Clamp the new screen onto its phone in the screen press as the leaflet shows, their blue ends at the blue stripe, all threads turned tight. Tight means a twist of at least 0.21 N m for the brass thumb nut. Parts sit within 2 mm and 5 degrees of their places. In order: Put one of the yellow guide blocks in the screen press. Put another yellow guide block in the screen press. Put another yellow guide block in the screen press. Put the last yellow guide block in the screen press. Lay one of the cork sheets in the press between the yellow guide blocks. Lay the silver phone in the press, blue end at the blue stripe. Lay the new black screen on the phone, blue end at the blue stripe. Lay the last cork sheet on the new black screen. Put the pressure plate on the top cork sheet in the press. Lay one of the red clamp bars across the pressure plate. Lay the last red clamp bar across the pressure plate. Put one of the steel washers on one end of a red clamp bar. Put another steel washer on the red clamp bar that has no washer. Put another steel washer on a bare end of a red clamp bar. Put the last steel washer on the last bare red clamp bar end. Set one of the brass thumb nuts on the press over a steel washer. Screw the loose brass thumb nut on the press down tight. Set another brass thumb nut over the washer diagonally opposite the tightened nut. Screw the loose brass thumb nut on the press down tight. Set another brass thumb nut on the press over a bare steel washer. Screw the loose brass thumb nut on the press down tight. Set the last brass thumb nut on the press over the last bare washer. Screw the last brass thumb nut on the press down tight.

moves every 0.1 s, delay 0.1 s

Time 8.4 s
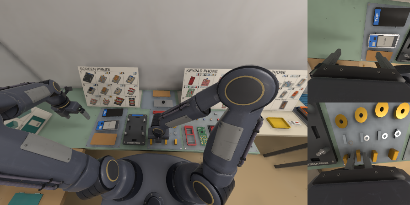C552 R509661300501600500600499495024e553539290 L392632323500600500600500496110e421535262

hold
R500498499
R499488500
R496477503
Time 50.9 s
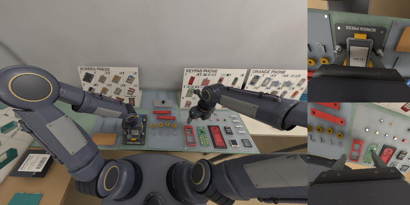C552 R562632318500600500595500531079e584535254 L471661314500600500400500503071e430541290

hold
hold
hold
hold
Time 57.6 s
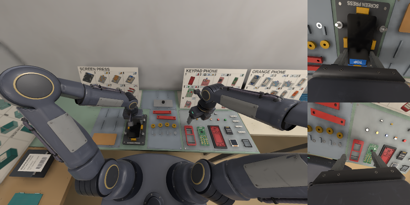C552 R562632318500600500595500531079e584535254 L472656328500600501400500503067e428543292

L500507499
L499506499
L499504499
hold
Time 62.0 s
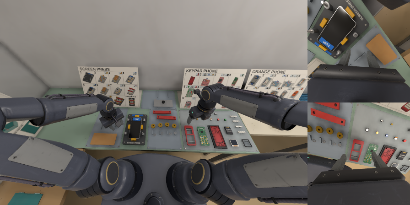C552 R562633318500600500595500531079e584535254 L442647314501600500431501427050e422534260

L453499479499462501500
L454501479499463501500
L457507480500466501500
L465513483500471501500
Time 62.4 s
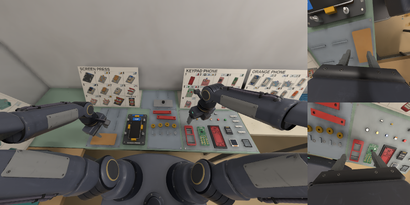C552 R562632318500600500595500531079e584535254 L424647307500600500474500404050e424533252

L477518489500481501500
L490518495500493501500
L497511498500498500500
hold
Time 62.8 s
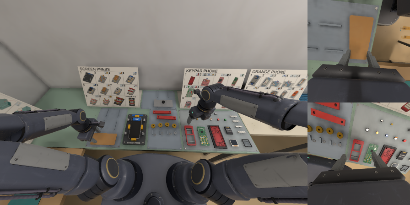C552 R562632318500600500595500531079e584535254 L416654303500600500497500400050e423534255

hold
L500499499500501501534
hold
L501500499500500500500
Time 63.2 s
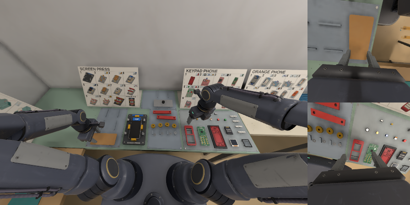C552 R562632318500600500595500531079e584535254 L416655303499600500497500400050e422534256

hold
hold
hold
hold
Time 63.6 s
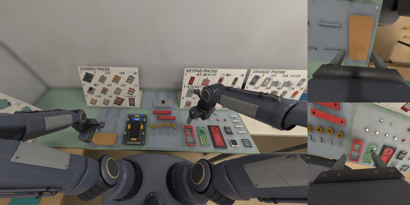C552 R562632318500600500595500531079e584535254 L416655303500600500497500400084e422534256

hold
L500501500
L500509500
L500518499
L500520499
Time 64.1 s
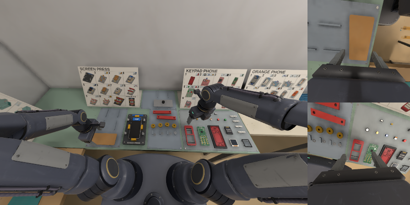C552 R562632318500600500595500531079e584535254 L416656303500600500497500400084e421534258

L500516499
L501509499500501500500
hold
hold
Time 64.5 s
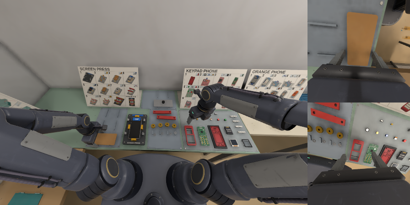C552 R562632318500600500595500531079e584535254 L416663303500600499497499400084e419536265

hold
L500499499500500500460
L500499499500500500460
L500500500500500500460
L500500500
L500499499500500500460
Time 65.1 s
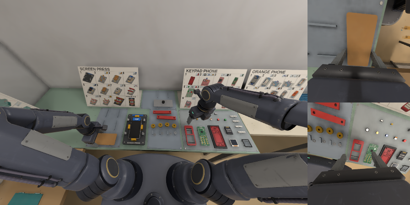C552 R562632318500600500595500531079e584535254 L416663303500600499496499400071e418537265

L500499499500500500490
L500493499500499500490
L501482499501499500490
L507472500501495500500
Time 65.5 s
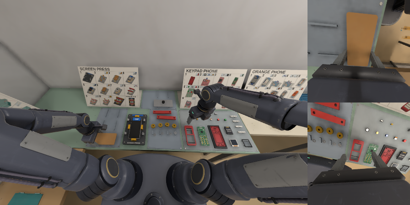C552 R562632318500600500595500531079e584535254 L416661303500600499497499400070e419536264

L517466502500487500500
L527470505499478500500
L533484507499472500500
L538494507500469500500
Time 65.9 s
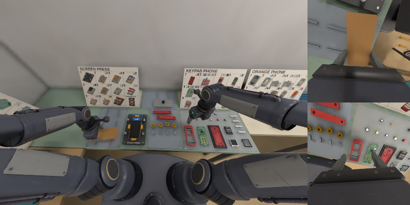C552 R562632319500600500595500531079e584535255 L426649305499600499526500403070e424533252

L539499507500469499500
L539499507500469499500
L537500507500469499500
L538500507500468500500
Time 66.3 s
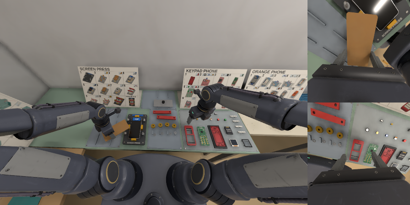C552 R562632318500600500595500531079e584535254 L440648308500600499561500421070e423534256

L539500507500468500500
L538500507500469499500
L538500508500468499500
L537502508500469499500
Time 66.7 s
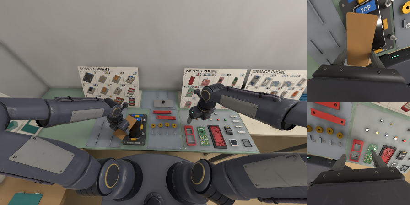C552 R562632318500600500595500531079e584535254 L459649312500600499593500462070e424535269

L535507506500471500500
L528513505500476500500
L517517503500485499500
L507515501501493499500
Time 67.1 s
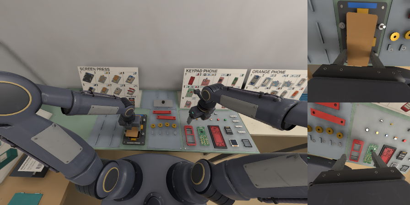C552 R562633318500600500595500531079e584535254 L470653314500600498600500493070e429536279

hold
hold
hold
hold
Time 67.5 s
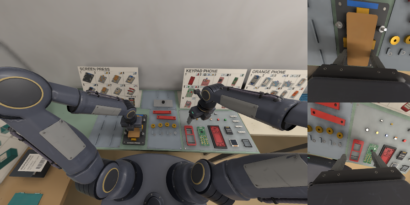C552 R562632318500600500595500531079e584535254 L471656314501600499600499497070e431537283

L499502499
L499504499501501501500
L500506499
L500507499500500500500
L500507499
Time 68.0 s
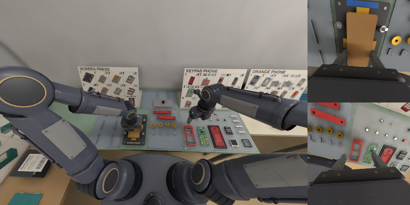C552 R562632318500600500595500531079e584535254 L471658314500600500600500496070e432538286

L499505499
hold
hold
hold
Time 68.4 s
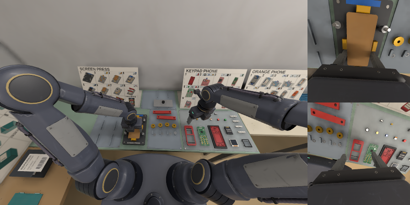C552 R562633318500600500595500531079e584535254 L471659314500600499600500496070e432538287

R500500499500500500460 L500500499500500500512
R500499499500500500460
R500499499500500500460
hold
R499500499500500500469
hold
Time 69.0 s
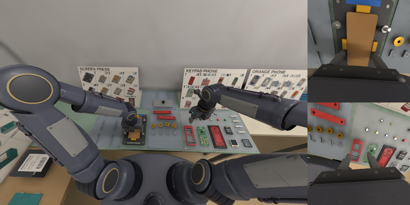C552 R562633318500600500595500531039e584535254 L471660314500600499600500496082e433538287

hold
R500499499
R497501504500497500500 L499494499
R491504512500492500500 L498482500
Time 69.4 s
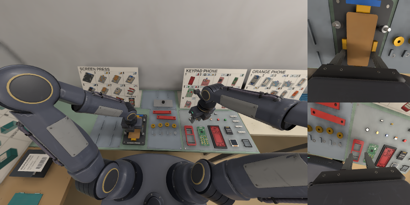C552 R562633318500600500595500531035e584535254 L471659314500600499600500496082e433538287

R484507521500486500500 L490472501
R477510529500481500500e511513544 L477467502
R473512534500478500500e510518551 L464471503
R472512537501477500500 L454480504
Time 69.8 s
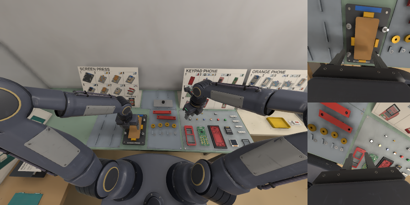C552 R552637331500600499583500556035e588540273 L462646315500600500600500496082e425535271

R472512537501476500500 L449488505
R471513537501475500500 L447490505
R472513537500476500500 L448490505
R472513538500476500500 L448490504
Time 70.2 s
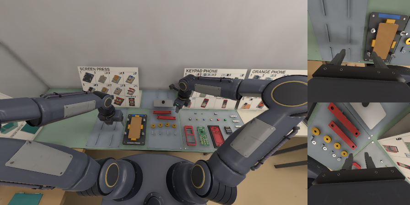C552 R541643347500600499558500581035e586550294 L440642318501600499600499496082e423534259

R472513538501475500500 L446490505
R472513537501476501500 L448490505
R473512536501477501500 L449490505
R475512535500478500500 L447489505
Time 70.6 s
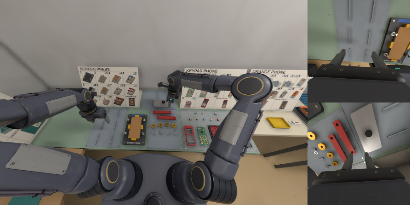C552 R529649363500600499526501597035e579562311 L418637320501600500600499496082e423534256

R478510529501481500500 L447490505
R484507521501486500500 L451491505
R491503513501491500500 L457491504
R497501505 L468493503
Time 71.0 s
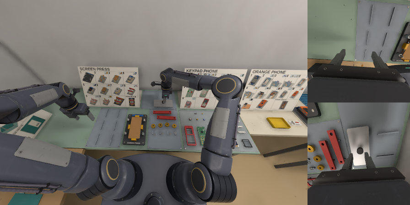C552 R522652373500600499505501600035e573569318 L399634322501600499600499496082e422534259

L480496501
R501499499
hold
L501499499
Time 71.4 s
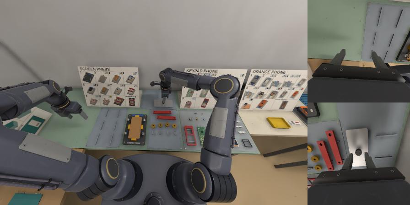C552 R521652374500600500503500600035e572570319 L391633323500600499600500496082e420535262

hold
hold
hold
R501498499 L502499499
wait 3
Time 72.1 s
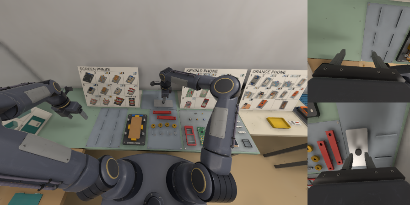C552 R521652374500600500503500600035e572570319 L391633323500600499600500496082e420535261

R500509499e503508504
R500519498500499501500e503511506
R501521498e502510505
R501517499e500508504
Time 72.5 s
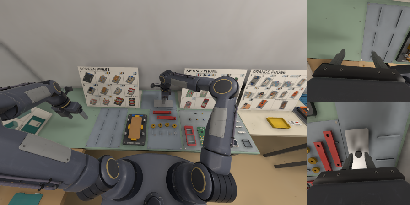C552 R521657374499600500503501600035e573573320 L392633323500600499600500496082e420535261

R500509499e500506503
hold
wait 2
R501499499500500500464
hold
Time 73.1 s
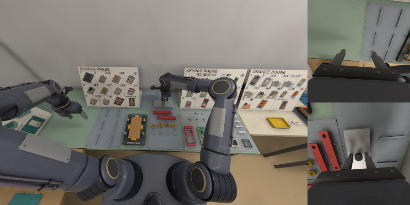C552 R521661374499600500503500600035e573575321 L392633323500600499600500496082e420535261

hold
hold
hold
hold
R500493499
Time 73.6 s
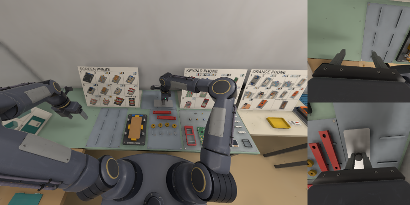C552 R521661374499600499503501600023e573575321 L392633323500600499600500496082e420535261

R500482499
R495470494501505500500
R487464485500512500500
R478469475500520500500
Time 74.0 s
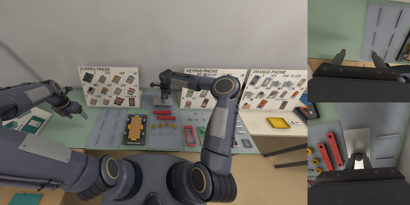C552 R519650371500600500511500599023e572568318 L391633323500600499600500496082e420535261

R471482468500527500500
R467494463500530500500
R467499463500530500500
R466499462500532501500
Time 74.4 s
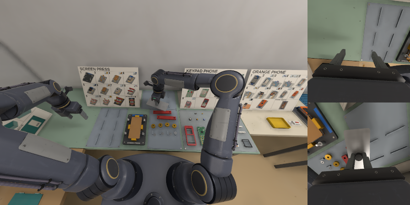C552 R507646359500600500545500589023e567561314 L392633323500600499600500496082e420535261

R466498462499532501500e479488493
R467498463499531500500e478490493
R467499462500531500500
R466499461500532500500
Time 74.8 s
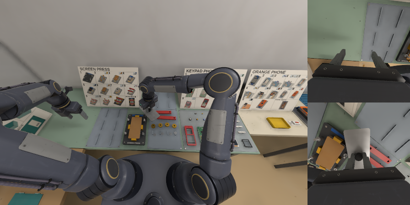C552 R492646343500600500581500559023e557556310 L392633323500600499600500496082e420535261

R467498463500531501500
R467501463500531501500
R469504465500530500500
R476509472500523500500
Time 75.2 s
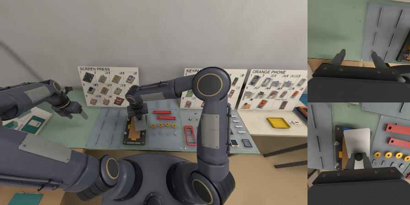C552 R478647327500600501599500517023e545550305 L392633323500600499600500496082e421535262

R486514483500514500500
R495513492500507501500
R499507497
hold
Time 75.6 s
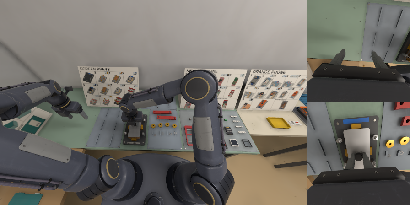C552 R472652321500600500600500497023e536551303 L392633323500600499600500496082e421535262

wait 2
R500500499
R500502499
R500505499
R501506499
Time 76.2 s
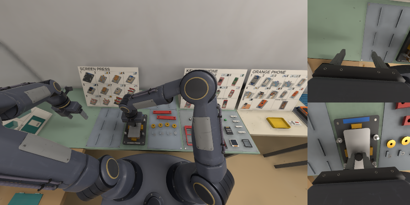C552 R472653321499600501600501498023e535551303 L392633323500600499600500496082e421535262

R501506499
R501504499
R501502499
hold
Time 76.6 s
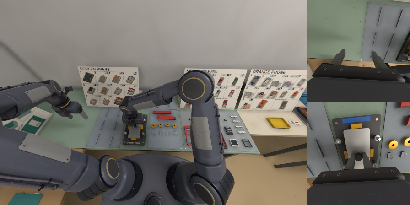C552 R472656321499600501600501498023e534552304 L392633323500600499600500496082e421535262

hold
R501499499500500500513
hold
hold
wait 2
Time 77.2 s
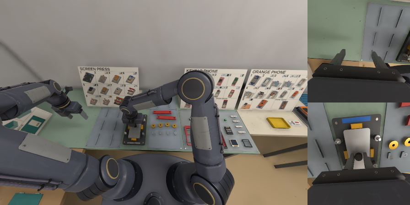C552 R472656321500600501600500498034e534552304 L392633323500600499600500496082e421535262

hold
R501498500
R502489500500499500500
R506480502500495500500e513496499
R516477509500485500500
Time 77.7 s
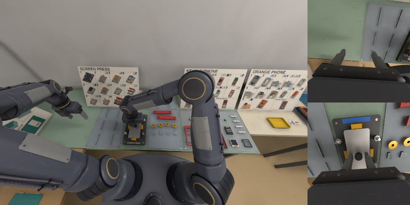C552 R472654321500600500600500498036e535551303 L392633323500600499600500496082e421535262

R527479518500475500500
R534487522500468500500
R537496523500464499500
R538499523500463499500
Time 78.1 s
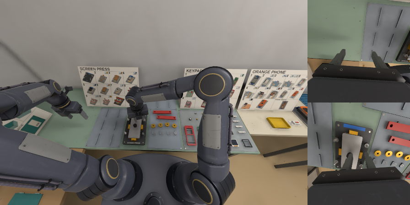C552 R484646329499600500593500537036e551551306 L392632323500600500600500496082e420535262

R537499524500464500500
R537500524500464500500
R538500524500463500500e532511507
R538500524500463500500e532512506
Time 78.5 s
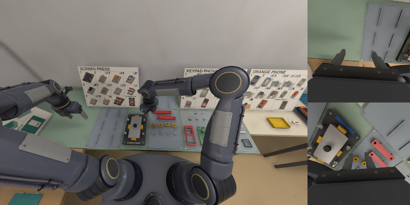C552 R497646338500600500566500575036e561553307 L392633323500600499600500496082e420535262

R538501524500463500500e529512505
R534507521501467499500e524514505 L501499499
R529514519501471499500e520515507
R519518512500481500500
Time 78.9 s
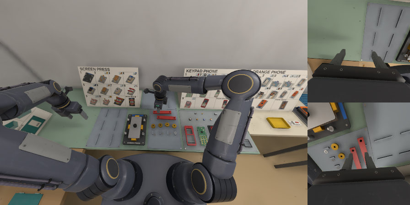C552 R513647349500600500519500598036e574558310 L392633323500600499600500496082e420535262

R509517505500491500500
R502511500
hold
hold
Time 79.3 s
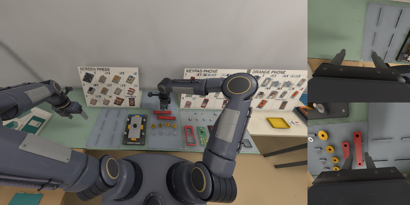C552 R518654352500600500500500600036e577563312 L392633323500600499600500496082e420535262

hold
R501509499
R501518499
R501520499500501500500
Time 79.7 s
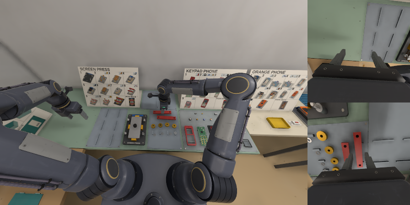C552 R518657352500600500501500600036e577563313 L392633323500600500600500496082e420535262

R501516500
R501509499
hold
hold
